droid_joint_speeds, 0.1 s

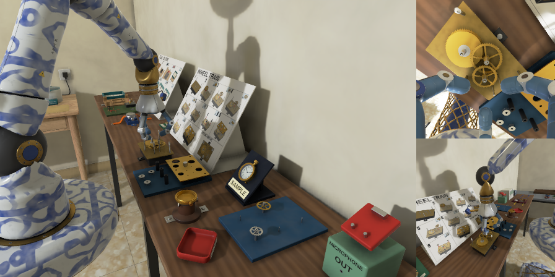R joints -37 22 2 109 -2 49 115, 393 269 947, 0 -1 -100, 27 -96 1, 42, tips 0 -29 132, 25 14 132, -25 14 132. Torso joints 523. Base. Camera 189 -604 1303, 39 84 -38, 90 -43 -1

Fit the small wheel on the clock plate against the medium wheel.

[0.00, 0.00, 0.00, 0.00, 0.00, 0.00, 0.00, 0.70, 0.000, 0.000, 0.000, 0.000, 0.000, 0.000, 0.000, 0.000, 0.000, 0.000, 0.000, 0.000, 0.00]
